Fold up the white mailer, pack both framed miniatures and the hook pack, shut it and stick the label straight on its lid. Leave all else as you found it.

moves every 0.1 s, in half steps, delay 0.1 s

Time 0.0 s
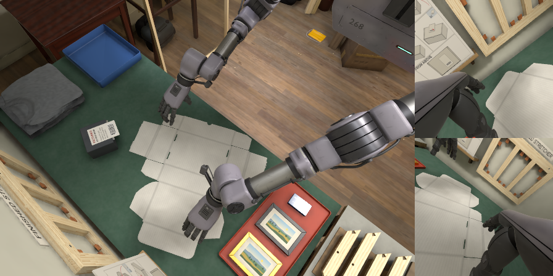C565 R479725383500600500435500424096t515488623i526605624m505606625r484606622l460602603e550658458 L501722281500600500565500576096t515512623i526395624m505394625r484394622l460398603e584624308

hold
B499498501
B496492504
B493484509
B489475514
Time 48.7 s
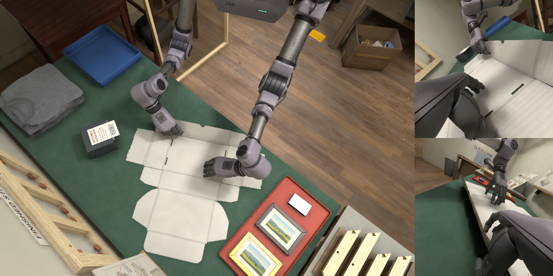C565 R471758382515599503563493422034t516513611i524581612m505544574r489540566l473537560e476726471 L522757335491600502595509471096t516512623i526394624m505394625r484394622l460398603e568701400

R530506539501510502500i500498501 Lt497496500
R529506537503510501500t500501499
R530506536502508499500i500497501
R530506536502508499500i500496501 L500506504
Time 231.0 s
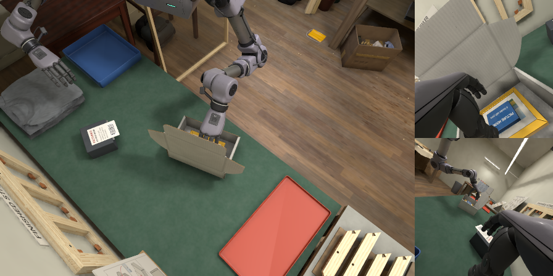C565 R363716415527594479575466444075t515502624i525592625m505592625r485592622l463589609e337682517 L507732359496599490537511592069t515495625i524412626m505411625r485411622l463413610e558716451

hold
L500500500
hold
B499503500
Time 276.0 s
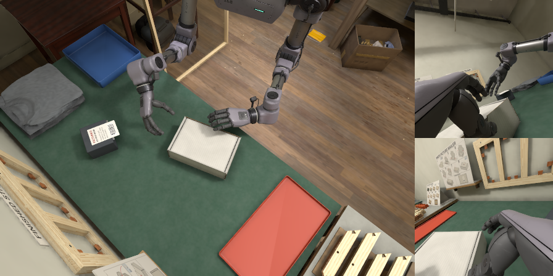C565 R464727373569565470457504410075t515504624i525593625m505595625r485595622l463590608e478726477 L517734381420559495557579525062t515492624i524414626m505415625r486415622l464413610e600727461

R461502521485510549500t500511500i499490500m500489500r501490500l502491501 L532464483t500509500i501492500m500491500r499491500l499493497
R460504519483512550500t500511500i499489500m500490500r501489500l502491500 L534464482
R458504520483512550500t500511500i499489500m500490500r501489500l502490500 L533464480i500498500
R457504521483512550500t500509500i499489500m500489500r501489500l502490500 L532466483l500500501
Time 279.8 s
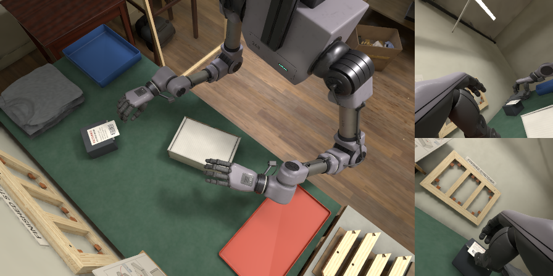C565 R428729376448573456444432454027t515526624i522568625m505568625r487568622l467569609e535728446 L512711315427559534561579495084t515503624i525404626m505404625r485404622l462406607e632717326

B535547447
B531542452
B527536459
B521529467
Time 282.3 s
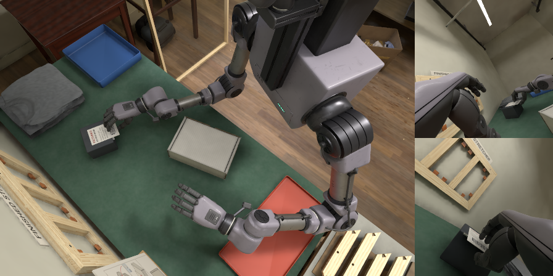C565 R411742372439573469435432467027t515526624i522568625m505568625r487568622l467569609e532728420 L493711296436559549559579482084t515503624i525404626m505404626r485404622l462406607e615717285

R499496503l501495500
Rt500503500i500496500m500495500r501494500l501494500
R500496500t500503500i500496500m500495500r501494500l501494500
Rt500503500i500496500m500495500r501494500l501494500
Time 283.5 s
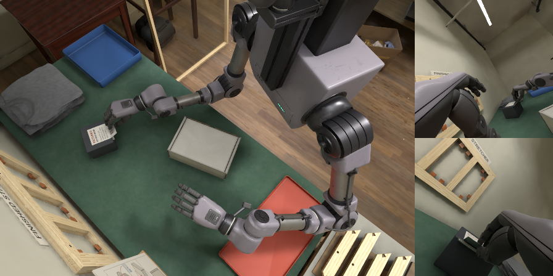C565 R410735372439573469435432467002t515536624i521553625m505554625r489551621l471553610e530728420 L493711296436559549559579482084t515503624i525404626m505404625r485404622l462406607e615717285

R493422495498500505500t500501500i500498500m500499500
R497430499496500509500t500503500m500498500
R501432502494500510500t500502501m500499500
R503436501496500509500t500504500
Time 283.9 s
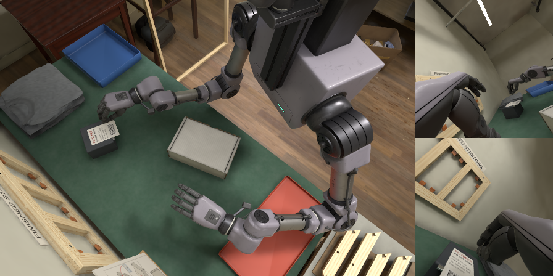C565 R408720371436570468438428469000t515539624i521551626m505551625r489551621l471553610e527727419 L493711296436559549559579482084t515503624i525404626m505404625r485404622l462406607e615717285

R502458499497500506500t500502499i500498499
Rt501506498i500495498m500498499
Rt501505498i500496498
Rt501504499i500497499m500499500
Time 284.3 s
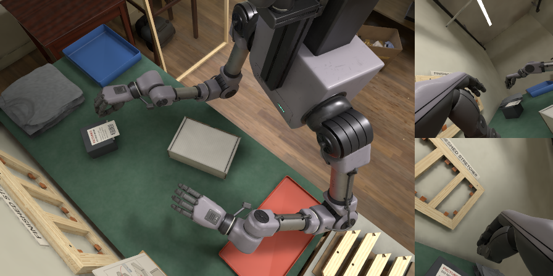C565 R409713371434567467440426470000t515540624i521551625m505550625r489551621l471553610e526727419 L493711296436559549559579482084t515503624i525404626m505404625r485404622l462406607e615717285

R501504502
R516530509503500496500t500499500i500502500m500504500r500504501l499504500
R534560516503500494500t500491500i501512501m500509500r499512501l498507500
R545578521504500491500t500486501i501511500m500512500r499516501l497515500
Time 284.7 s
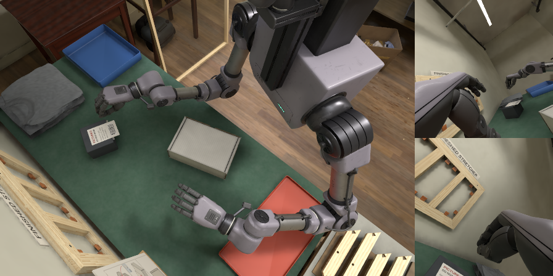C565 R409715371434568467440426470000t515540624i521552625m505551625r489552621l471553610e527728420 L493711296436559549559579482084t515503624i525404626m505404625r485404622l462406607e615717285

R544580519502500492500t500487500i501513500m500513500r499512500
R534582516503500494500m500510500l498508500
R520582508504500495500
R487568493503500496500t500499500i500502500
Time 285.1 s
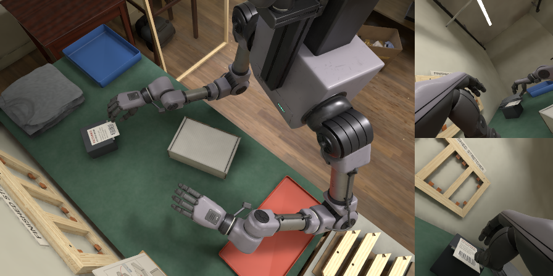C565 R419733376438572469436431468025t515526624i522567625m505567625r487568622l467568610e539728425 L493711296436559549559579482084t515503624i525404626m505404625r485404622l462406607e615717285

R459550479
R458522481
R482508492
R500502500
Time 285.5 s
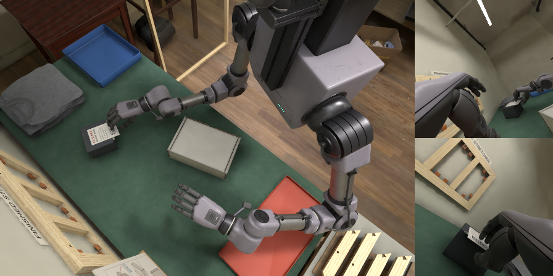C565 R413742373439573469435432467027t515526624i522568626m505568625r487568622l467569610e534728421 L493711296436559549559579482084t515503624i525404626m505404626r485404622l462406607e615717285

hold
hold
hold
hold
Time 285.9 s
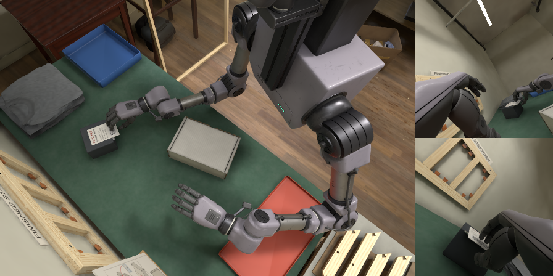C565 R413742373439573469435432467027t515526624i522568626m505568625r487568622l467569610e534728421 L493711296436559549559579482084t515503624i525404626m505404626r485404622l462406607e615717285

hold
R489500497t500504500i500496500m500497500r500496500l501496500
R479500495t500505500i499495500m500495500r501494500l501495500
R482498496t500505500i499494500r501494500l501494500
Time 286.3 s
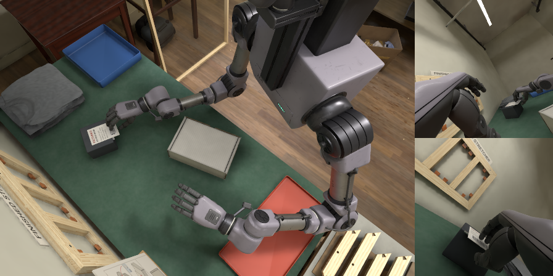C565 R413742373439573469435432467026t515526624i522567626m505568625r487567622l468568610e533728421 L493711296436559549559579482084t515503624i525404626m505404625r485404622l462406607e615717285

Rt500504500i499494500m500495500r501494500l501494500
R502498499t500504500i499494500m500495500r501494500l501494500
Rt500504500i499494500m500495500r501494500l501494500
R500496500t500504500i499494500m500495500r501494499l501494500
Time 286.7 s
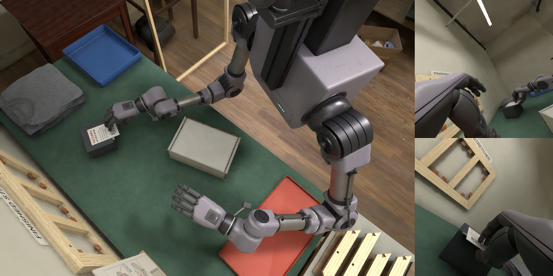C565 R410742372439573469435432467011t515533624i521559626m505560625r488558622l469559610e531728420 L493711296436559549559579482084t515503624i525404626m505404625r485404622l462406607e615717285

Rt500505500i500499499m500495500r501494499l501494500
Rt500506500m500495500
R497500499t500505498i500494498m500499499r500497500l501497499
R497500499t501508497i499493499m500498498r500499499
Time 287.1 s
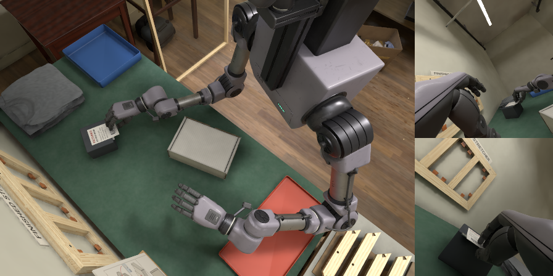C565 R411741372439573469435432467008t515534625i521557625m505557627r489553622l471552610e531728421 L493711296436559549559579482084t515503624i525404626m505404625r485404622l462406607e615717285

R497500499r500498499l500499500
Rt501507498i500494499m500498499l500499500
Rt501507498r500499500
Ri499493498
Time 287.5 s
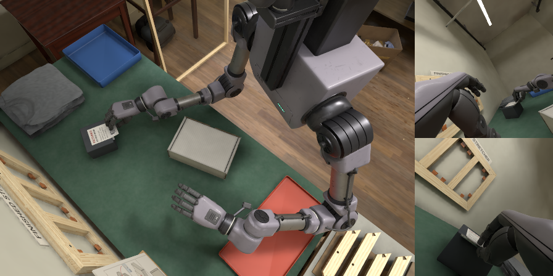C565 R410740372439573469435431467002t515537624i521554626m505555624r489552621l471551609e531728421 L493711296436559549559579482084t515503624i525404626m505404625r485404622l462406607e615717285

R500504500t501508498i499493497m500499500r500498499
Rt501509498i499492497m500498500
Rt501509497
R500504500t501510496i499491496m500498499
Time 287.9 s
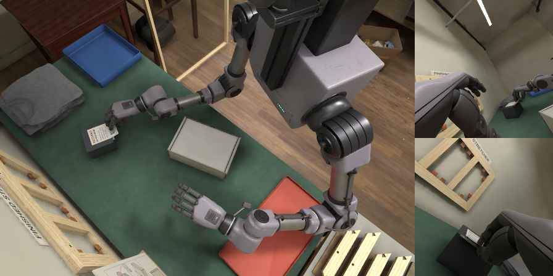C565 R410740372439573469435431467000t515538624i521553626m505554625r489552621l471550609e531728421 L493711296436559549559579482084t515503624i525404626m505404625r485404622l462406607e615717285

R497498499t501511496i499490496
R496492497t501511496i499489495m500497498r500497499
R495488498t501512496
R492482498t501512496i499489496
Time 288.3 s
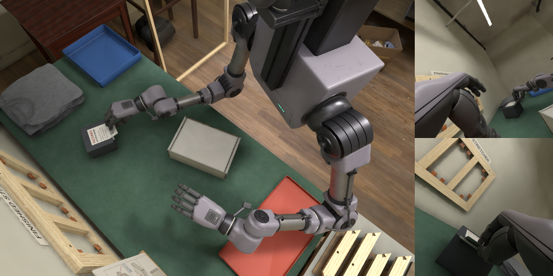C565 R410739372439573469435432467000t515540623i521552625m505553624r489552621l471550609e531728420 L493711296436559549559579482084t515503624i525404626m505404625r485404622l462406607e615717285

R492478498t501513495i499489495r500497499
R491476496i499488495m500497499l500499500
R488474495
R486470494
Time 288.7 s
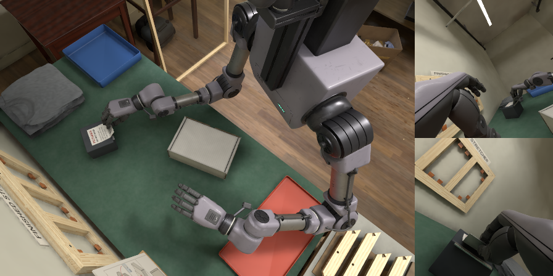C565 R408735371439573469435432467000t515541623i521551625m505553624r489549620l471550609e528728419 L493711296436559549559579482084t515503624i525404626m505404625r485404622l462406607e615717285

R486464494499500503500i499488495
R486454494497500504500
R491444496497500506500
R497438499498500508500t502512496m500495498
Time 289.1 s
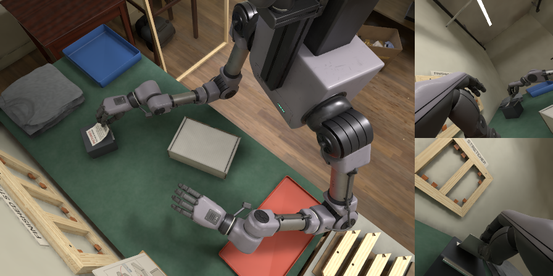C565 R405726369438572469436430468000t514541623i521551625m505553624r489549620l471549609e524727417 L493711296436559549559579482084t515503624i525404626m505404626r485404622l462406607e615717285

R503436501496500509500
R503440501496500509500
R500460500
R500482500
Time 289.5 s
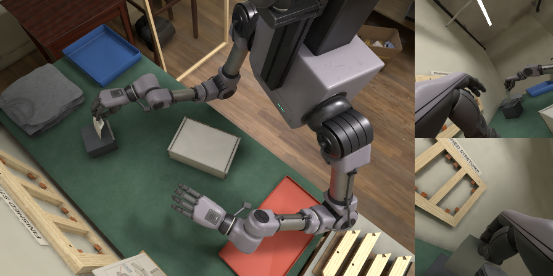C565 R405715369434567467440426470000t514541623i521551625m505553624r489549620l471549609e523727417 L493711296436559549559579482084t515503624i525404626m505404625r485404622l462406607e615717285

Rt502513495i499487494m500495497l500499500
hold
hold
B499500501
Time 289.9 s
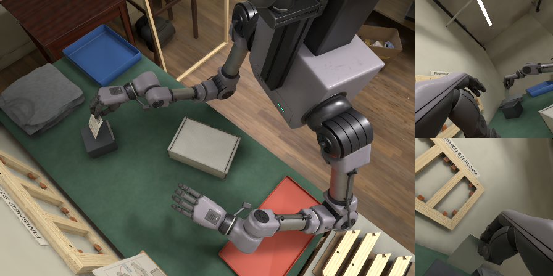C565 R405712369433567467440426470000t514541623i521551625m505553624r489549620l472549609e523727417 L493711296436559549559579482084t515503624i525404626m505404625r485404622l462406607e615717285

B495499504
B488497511
B479495519
B469492528
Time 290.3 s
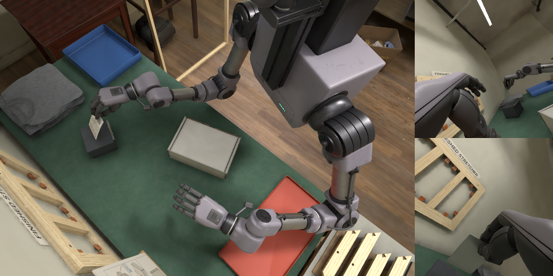C565 R406712368434567466441426469000t514541623i521551625m505553624r489549620l472549609e524727418 L495711296435559548559579482084t515503624i525404626m505404625r485404622l462406607e617717287

B460490535
Rt503512496 B453488542
B447487548
B440484554
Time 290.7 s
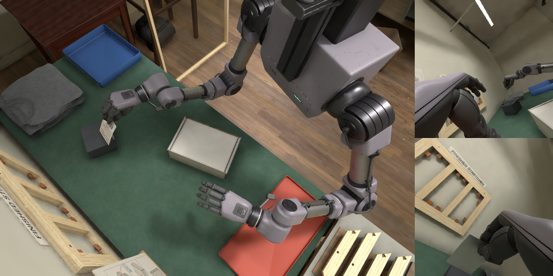C565 R420713363437567460444426464000t514541623i521551625m505553624r489549620l472549609e532727424 L515711300431559542560579488084t515503624i525404626m505404625r485404622l462406607e637716302

B435483559
B432481561
B432481562
B429480564
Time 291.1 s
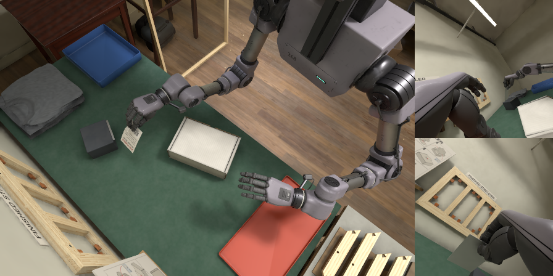C565 R447713356446567449452426454000t515541623i521551625m505553624r489548620l472549609e547727438 L552711312425559528562579499084t515503624i525404626m505404625r485404622l462406607e675716342

B430481564
B430481564
B433482562
B436483558
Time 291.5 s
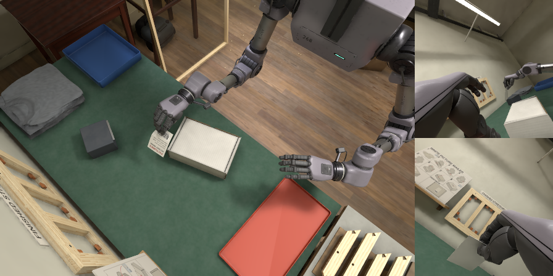C565 R474713355456567440461426446000t515540624i521550625m505552624r489548620l472549609e557727453 L585711331421559514561579511084t515503624i525404626m505404625r485404622l462406607e701716382

B442485552
B449487545
B456488540
B464491533
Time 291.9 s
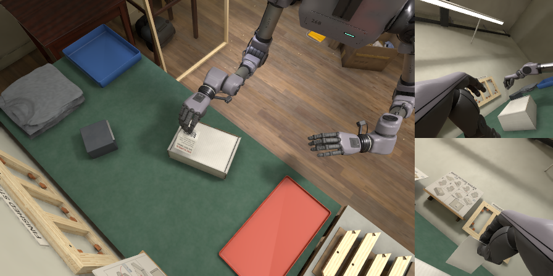C565 R493713357464567435468426441000t515540624i521550625m505552624r489548620l472549609e562727463 L607712348420559503559579519084t515503624i525404626m505404625r485404622l462406607e713716408

B472493526
B481496518
B490498509
hold
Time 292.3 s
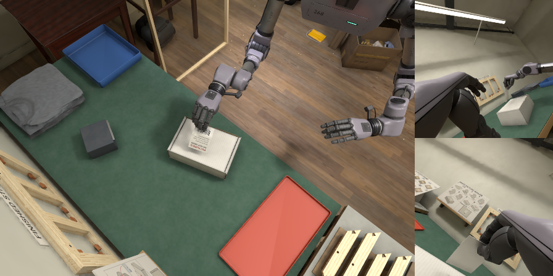C565 R505713359470567432473426439000t515540624i521550625m505552624r489548620l472549609e564727471 L619712360420559496557579524084t515503624i525404626m505404626r485404622l462406607e720717429

hold
hold
hold
hold
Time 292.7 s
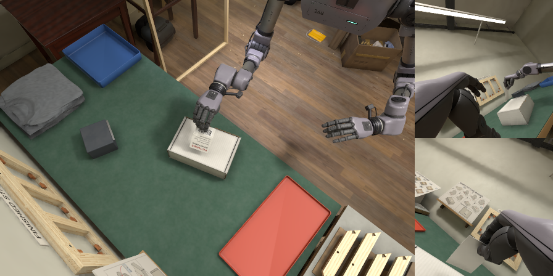C565 R505713359470567432474426439000t515540624i521550625m505552624r489548620l472549609e564727471 L619711359419559496557579523084t515503624i525404626m505404625r485404622l462406607e719717429

R494522492496500502500
R488544486495500503500
R495550498494498501500
R504540516
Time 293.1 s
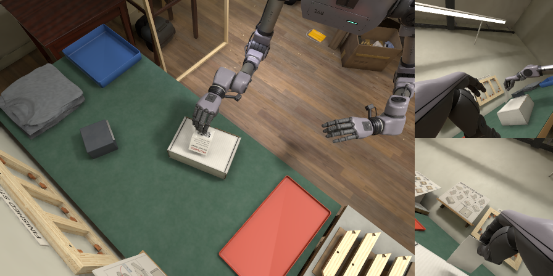C565 R503718357469565430474424440000t515540624i521550625m505552624r489548620l472549609e564727472 L619711359419559496557579524084t515503624i525404626m505404625r485404622l462406607e720717429

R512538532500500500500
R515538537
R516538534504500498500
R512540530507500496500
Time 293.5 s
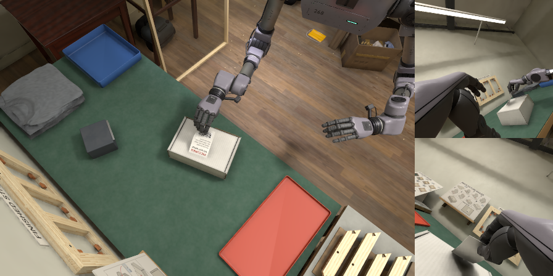C565 R505725363470564430475423441000t515540624i521550625m505552624r489548620l472549609e567728478 L619711360420559496557579524084t515503624i525404626m505404626r485404622l462406607e720717429

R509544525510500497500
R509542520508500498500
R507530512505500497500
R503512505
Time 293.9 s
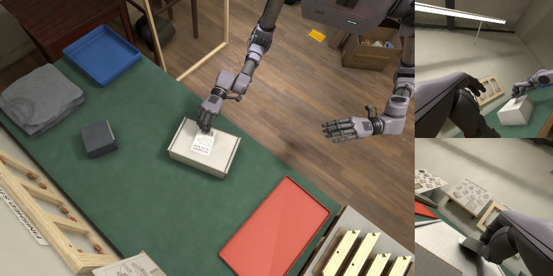C565 R508734369471569433473427437000t515540624i521550625m505552624r489548620l472549609e569728485 L619711359420559496557579524084t515503624i525404626m505404625r485404622l462406607e720717429

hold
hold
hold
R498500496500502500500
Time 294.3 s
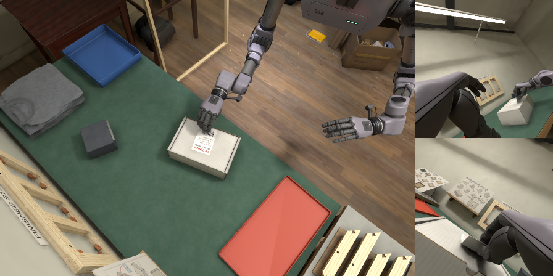C565 R508735369472569434473428436000t515540624i521550625m505552624r489548620l472549609e569728485 L619711360420559496557579524084t515503624i525404626m505404625r485404622l462406607e720717429

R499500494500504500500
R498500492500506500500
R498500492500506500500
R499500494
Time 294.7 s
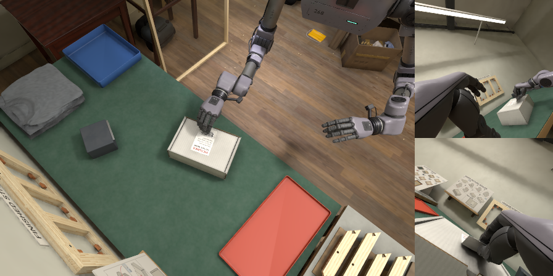C565 R507735368470569435471428437000t515540624i521550625m505552624r489548620l472549609e570728483 L619711359420559496557579524084t515503624i525404626m505404625r485404622l462406607e720717429

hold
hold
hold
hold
